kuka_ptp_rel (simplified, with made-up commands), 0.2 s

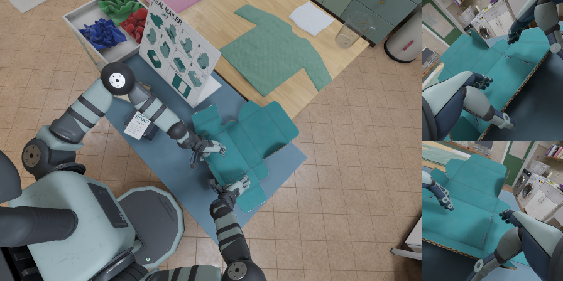R joints 125 27 21 123 11 34 11, 499 -142 905, 11 46 -88, 95 -31 -4, 81, tips 13 -31 89, 17 110 90, 4 111 91, -10 110 88. L joints 113 12 49 104 28 17 -18, 506 -18 905, -8 -18 -98, -94 34 2, 81, tips 12 10 103, 18 -89 104, 3 -90 105, -10 -90 102. Torso joints 745. Base. Camera 310 -179 1814, 25 23 -94, 79 -61 6

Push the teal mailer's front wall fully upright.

R: PTP_REL {A1 -0.03, A2 -0.03, A3 0.02, A4 -0.10, A5 0.02, A6 -0.09, A7 0.02}
L: PTP_REL {A1 -0.95, A2 -2.06, A3 -0.07, A4 -6.92, A5 0.92, A6 -9.13, A7 -1.61}
